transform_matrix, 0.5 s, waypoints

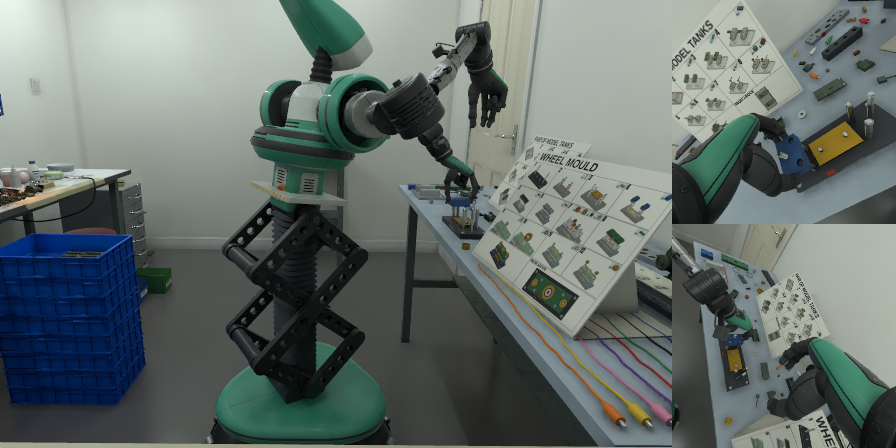R 335 -346 1125, 0 0 -100, 97 26 0, 55, tips 15 12 125, 23 81 125, 7 82 126, -10 40 66, -21 39 59. L 460 -182 883, -3 -2 -100, -86 52 1, 52, tips 15 -14 125, 24 -80 125, 6 -80 125, -10 -43 56, -22 -42 51. Base. Camera -585 -1163 1164, 50 83 -26, 86 -51 2
right matrix: -0.258 0.966 0.004 0.335 0.966 0.258 -0.001 -0.346 -0.002 0.003 -1.000 1.125; gripper: 0.055; thumb: 0.015 0.012 0.125; index: 0.023 0.081 0.125; middle: 0.007 0.082 0.126; ring: -0.010 0.040 0.066; little: -0.021 0.039 0.059
left matrix: -0.517 -0.855 -0.030 0.460 -0.855 0.518 -0.024 -0.182 0.036 0.014 -0.999 0.883; gripper: 0.052; thumb: 0.015 -0.014 0.125; index: 0.024 -0.080 0.125; middle: 0.006 -0.080 0.125; ring: -0.010 -0.043 0.056; little: -0.022 -0.042 0.051
base: 0.000 0.000 0.000

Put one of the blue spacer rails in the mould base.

right matrix: -0.258 0.966 0.004 0.335 0.966 0.258 -0.001 -0.345 -0.002 0.003 -1.000 1.125; index: 0.024 0.082 0.125; little: -0.022 0.039 0.059
left matrix: -0.516 -0.856 -0.031 0.460 -0.856 0.517 -0.024 -0.182 0.037 0.014 -0.999 0.839; gripper: 0.037; thumb: 0.018 -0.052 0.114; index: 0.022 -0.061 0.122; middle: 0.005 -0.062 0.120; ring: -0.011 -0.042 0.056; little: -0.021 -0.041 0.052
